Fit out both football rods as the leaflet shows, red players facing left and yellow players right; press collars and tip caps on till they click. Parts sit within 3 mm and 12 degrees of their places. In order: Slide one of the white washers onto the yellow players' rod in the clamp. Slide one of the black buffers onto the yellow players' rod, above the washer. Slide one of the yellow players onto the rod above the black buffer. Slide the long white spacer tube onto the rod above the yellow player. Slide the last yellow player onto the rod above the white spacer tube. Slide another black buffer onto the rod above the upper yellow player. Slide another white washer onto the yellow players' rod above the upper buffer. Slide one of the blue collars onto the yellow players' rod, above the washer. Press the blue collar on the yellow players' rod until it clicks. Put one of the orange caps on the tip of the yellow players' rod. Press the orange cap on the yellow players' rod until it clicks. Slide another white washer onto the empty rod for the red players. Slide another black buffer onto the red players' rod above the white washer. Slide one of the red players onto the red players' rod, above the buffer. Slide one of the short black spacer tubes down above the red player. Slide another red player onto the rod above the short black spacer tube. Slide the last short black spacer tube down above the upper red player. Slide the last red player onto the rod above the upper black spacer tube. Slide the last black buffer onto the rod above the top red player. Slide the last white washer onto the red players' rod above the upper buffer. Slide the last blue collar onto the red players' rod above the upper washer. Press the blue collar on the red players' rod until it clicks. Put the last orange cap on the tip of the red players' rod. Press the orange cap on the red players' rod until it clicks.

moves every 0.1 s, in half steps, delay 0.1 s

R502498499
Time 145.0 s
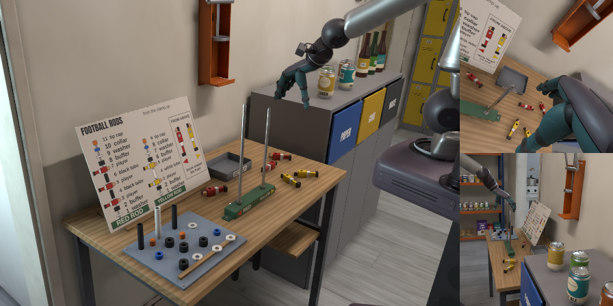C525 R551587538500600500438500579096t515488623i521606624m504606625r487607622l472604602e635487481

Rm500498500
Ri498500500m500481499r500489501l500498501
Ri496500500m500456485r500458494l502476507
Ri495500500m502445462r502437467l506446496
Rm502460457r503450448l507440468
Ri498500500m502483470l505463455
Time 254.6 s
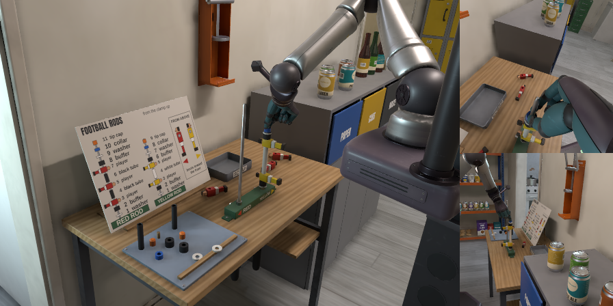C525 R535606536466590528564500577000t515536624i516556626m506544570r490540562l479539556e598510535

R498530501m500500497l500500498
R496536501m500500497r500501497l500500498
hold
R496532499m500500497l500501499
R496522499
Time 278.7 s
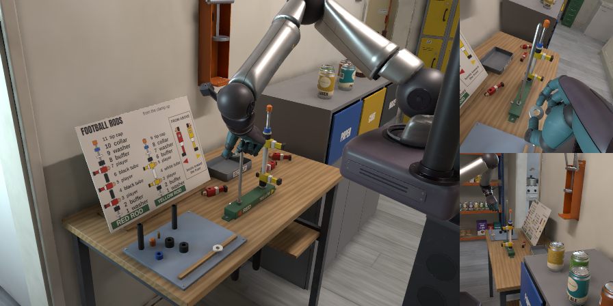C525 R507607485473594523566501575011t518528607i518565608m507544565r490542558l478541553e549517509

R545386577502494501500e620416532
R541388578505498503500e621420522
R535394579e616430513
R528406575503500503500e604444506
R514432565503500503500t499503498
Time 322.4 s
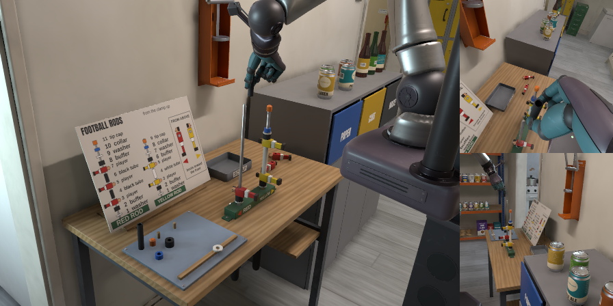C525 R517568509466590528564500577003t515533624i516557625m506545563r490543556l478542551e591483500

R484514517
R487518512
R493520506
R499524502
R502526501
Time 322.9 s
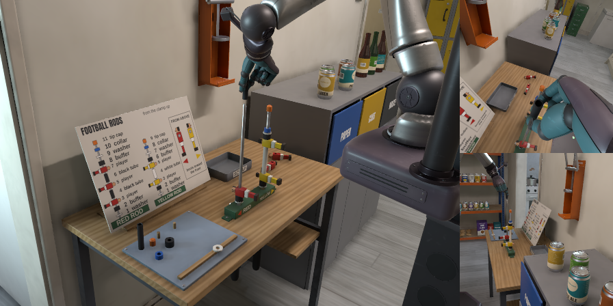C525 R514571512467590528564500577003t515533624i516557625m506545563r490543556l478542551e587485503

R504530501
R504536499
R504546499
R502560499
R502584499
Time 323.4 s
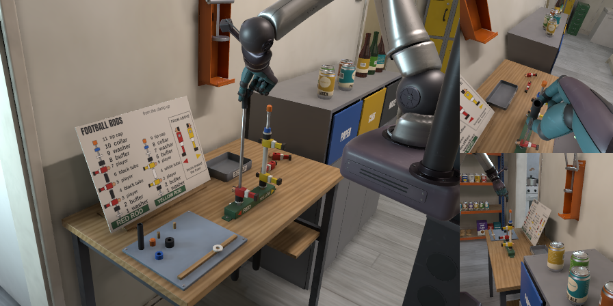C525 R513578512467590528564499577003t515533624i516557625m506545563r490543556l478542551e583488506

R502606499e436556537
R504622499t502509497
R504630499
R504634499
R504634499
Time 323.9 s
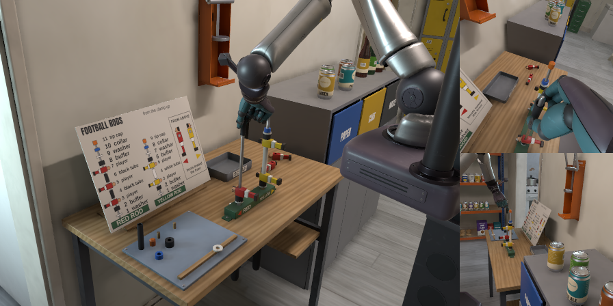C525 R513600512467590528564499577002t516534623i516557625m506545563r490543556l478542551e570499513

R504634499e426596523
R504632499
R504622499
R504604499
R504576499
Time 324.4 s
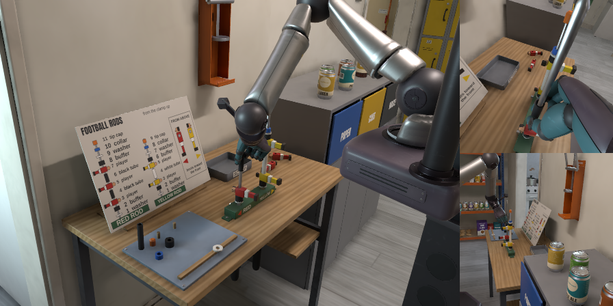C525 R513628512467590528564499577002t516534623i516557625m506545563r490543556l478542551e555518517

R504552499
R504528499
hold
hold
hold
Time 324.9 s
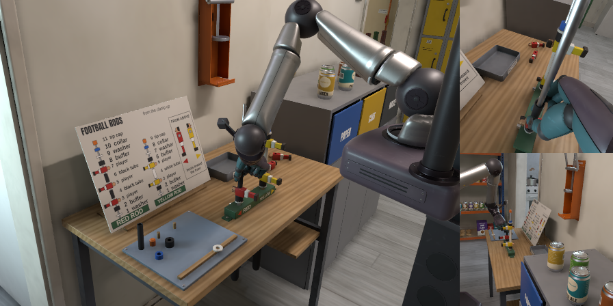C525 R514639512467590528564499577002t516534623i516557625m506545563r490543556l478542551e550527517

hold
R502498499t501505499i501495499
Rt499500500i500499500
Rt500498500i500502500
Rt500496500i499504500
Rt500492500i499510500m500500502r500499502l500499501
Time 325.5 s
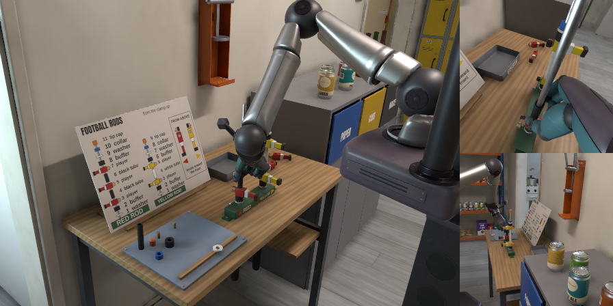C525 R514639512467590528564500577005t516532624i516559625m506545563r490543556l478542551e550527517

Ri499510500m500497504r500497503l500499503
Rt499496501i499506500m500500505r500498506l500499503
Rm500500504r500499504l501498506
R509496493m500500502l500499503
R522488483m500501504r500500502l500500503
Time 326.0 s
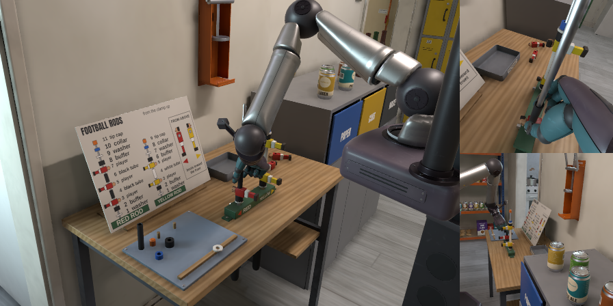C525 R514639512467590528564500577016t515525625i515569625m506544568r490540562l479539556e550527517

R535478476r500500502l500500502
R547470474500502500500m500501504r500500502
R557456482499508498500r500500502
R571436494497518497500r500500502l501500501
R583416507496526495500m500499501e570430518
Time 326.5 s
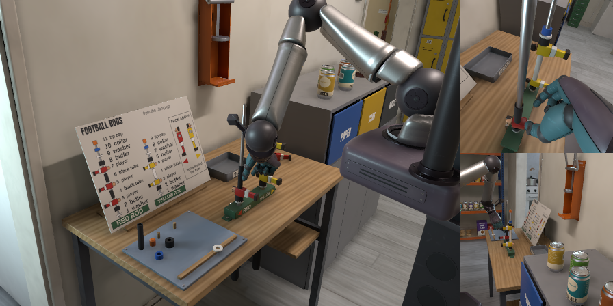C525 R521633507468590528566500575017t515525625i515569625m506544573r490540565l478539559e552522517

R591404520495532495500
R593402534495536495500m500499501
R590406553495540495500
R584418574495542497500
R573432596497544497500
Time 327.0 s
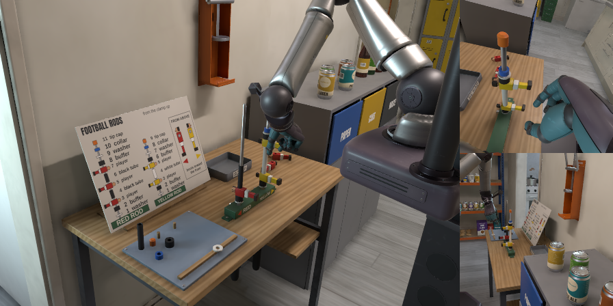C525 R540615514478592531582500558016t515525625i515568625m507543574r490540566l479539559e570506519

R563448611498542499500e605460510
R550462625498542499500e588478516
R542476633500540500500e569496522
R533486638500538500500e549510527
R525502638502540499500e529528535
